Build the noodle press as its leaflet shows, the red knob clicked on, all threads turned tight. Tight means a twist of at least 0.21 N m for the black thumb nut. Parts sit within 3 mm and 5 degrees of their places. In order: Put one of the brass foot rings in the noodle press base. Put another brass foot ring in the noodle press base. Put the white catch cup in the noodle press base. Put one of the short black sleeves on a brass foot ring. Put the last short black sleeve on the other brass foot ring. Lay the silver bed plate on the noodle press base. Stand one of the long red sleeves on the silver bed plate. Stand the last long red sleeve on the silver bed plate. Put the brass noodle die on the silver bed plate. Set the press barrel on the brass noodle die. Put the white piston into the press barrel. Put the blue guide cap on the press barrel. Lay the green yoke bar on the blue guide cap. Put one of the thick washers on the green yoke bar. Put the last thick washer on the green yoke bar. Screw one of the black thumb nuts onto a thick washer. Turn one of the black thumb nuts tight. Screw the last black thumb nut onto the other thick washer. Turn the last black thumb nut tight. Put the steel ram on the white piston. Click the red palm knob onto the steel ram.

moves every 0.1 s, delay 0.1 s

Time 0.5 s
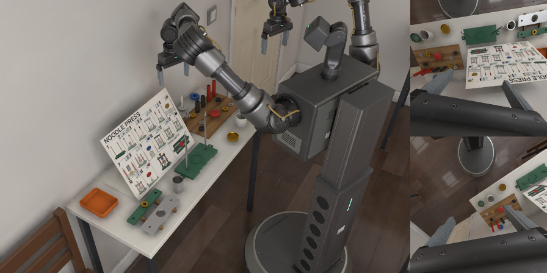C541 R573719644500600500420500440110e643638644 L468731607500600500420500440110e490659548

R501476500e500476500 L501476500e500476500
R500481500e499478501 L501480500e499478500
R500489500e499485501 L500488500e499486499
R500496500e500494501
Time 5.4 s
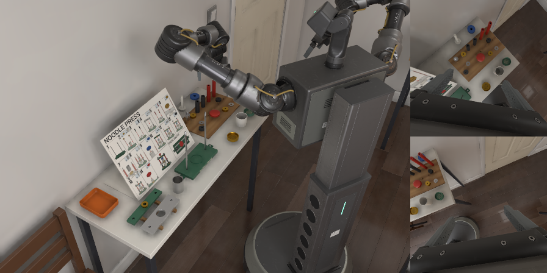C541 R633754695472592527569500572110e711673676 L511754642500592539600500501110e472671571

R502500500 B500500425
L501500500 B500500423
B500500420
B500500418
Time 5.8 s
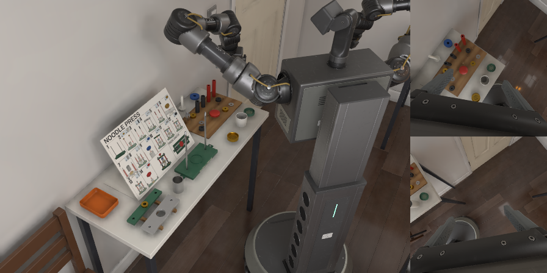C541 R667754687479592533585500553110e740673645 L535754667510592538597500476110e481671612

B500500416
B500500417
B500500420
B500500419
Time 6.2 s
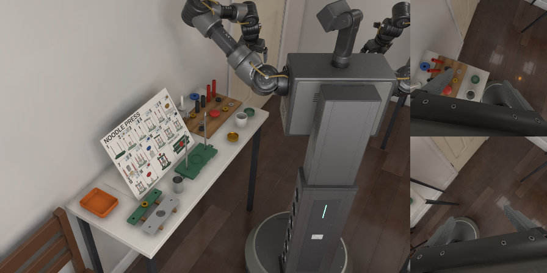C541 R697754671488592537595500530110e758673612 L565754684519592534588500452110e499671645

B500500423
B500500426
B500500430
B500500434
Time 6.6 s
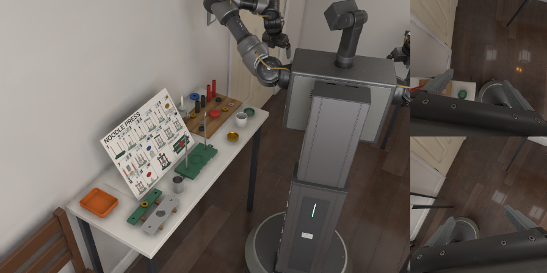C541 R718754653496592539600500510110e765673587 L591754693525592530576500435110e516671665

B500500440
B500500446
B500500453
L499500500 B500500461
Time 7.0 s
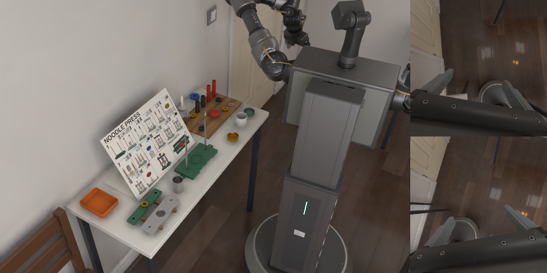C541 R734754633503592539600500491110e768673560 L616754696530592524563500422110e537671682

R499500501 B500500470
L498500500 B500500477
R498499501 B500500485
R498499501 L498500501 B500500493
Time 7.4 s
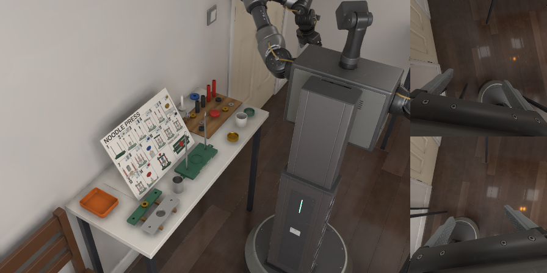C541 R741754621507592538598500481110e767673544 L630754695533592521555500416110e550671690

B494500498
B483500500
R499499498 B469500501
B457500501
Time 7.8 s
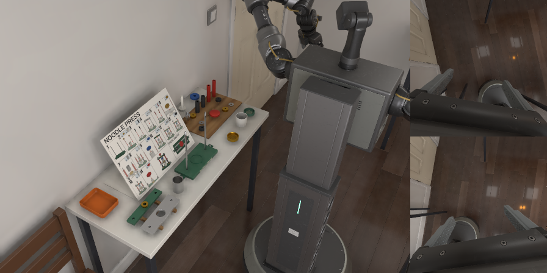C541 R740754619507592538598501480110e765673541 L630754694533592520554500416110e549672688

B448500500
B442500500
B438500500
B441500500
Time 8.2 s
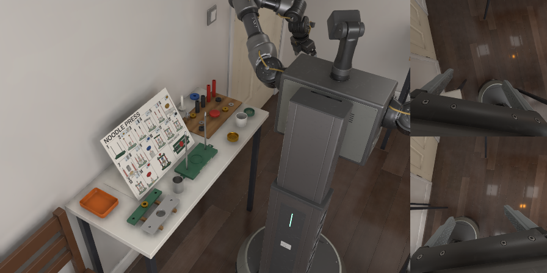C541 R727754600507592538598500480110e753673523 L617753675533592521554500416110e536672670

B446500500
B454500500
B465500500
L502501502 B478500500
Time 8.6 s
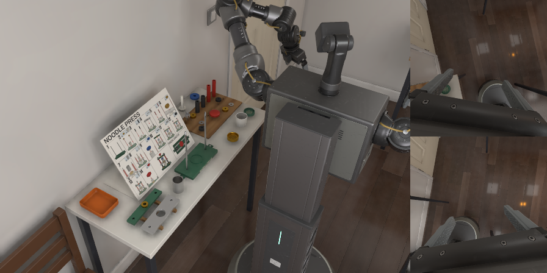C541 R713753580508592538598500480110e739673504 L603753655533592521554500416110e523672650

hold
B499500504
B501500510
B500500517
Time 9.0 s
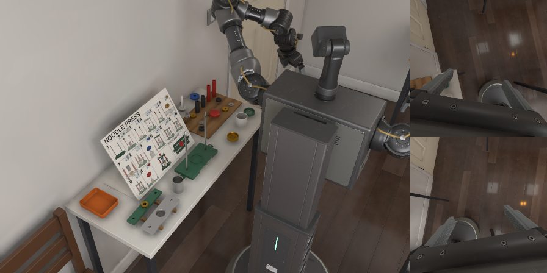C541 R710754576507592538598500480110e736673499 L600753650533592521554500416110e519671645

B500500524
R497498499 L497499498 B500500531
L498500500 B500500537
B500500543
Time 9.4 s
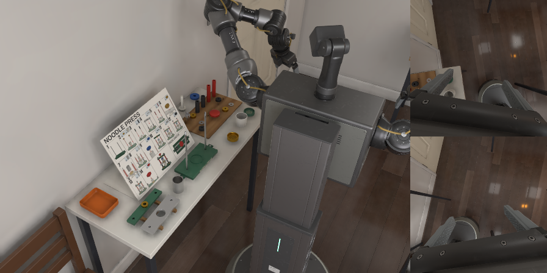C541 R704753585504592539599500489110e737673514 L588753650531592524561500421110e507672638

B501500549
R499500500 B500500554
B500500558
R499499500 B500500564
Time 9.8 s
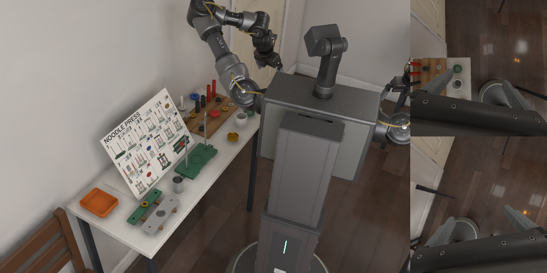C541 R694754601499592539600500502110e736673531 L571754650528592527571500429110e493672627

L499500500500499500500 B500500568
B500500571
B500500575
B500500578
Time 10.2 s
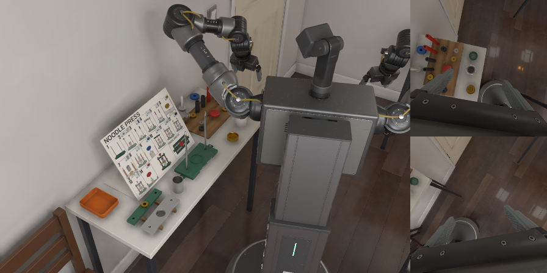C541 R675754620491592538598500522110e729673561 L544754644521592533584500446110e472672606

R499500499 L499499499 B500500580
B500500582
R499500500500499500500 B500500584
L500500499 B500500585
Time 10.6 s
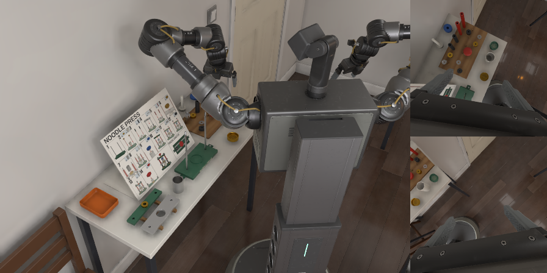C541 R643754640481592534588500547110e709673601 L510753626512592537596500471110e450671566

B500500586
B500500585
B500500585
B500500582
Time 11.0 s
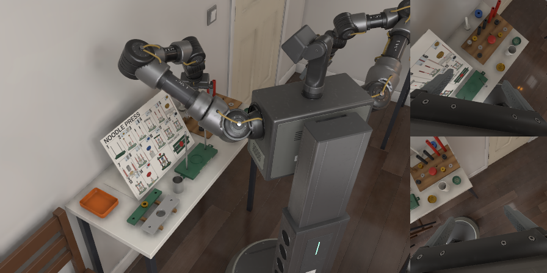C541 R613754649474592529574500567110e690673623 L487753606503592539600500493110e443672538

B500500581
B500500578
B500500575
B500500573
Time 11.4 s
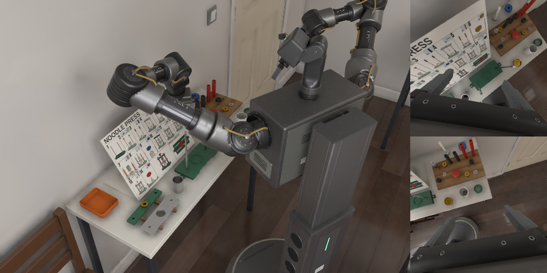C541 R580754651468592522556500583110e661673644 L468753579494592538599500517110e441672503

L500500500 B500500566
R501500500 B500500561
B500500558
B500500553
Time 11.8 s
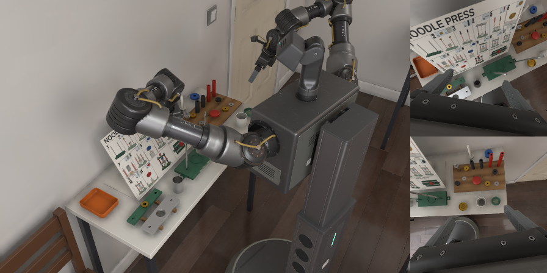C541 R549754645464592514536500593110e626673658 L457754550485592536592500539110e449672467

R501500500 B500500547
B500500541
L501500501 B500500535
B500500529
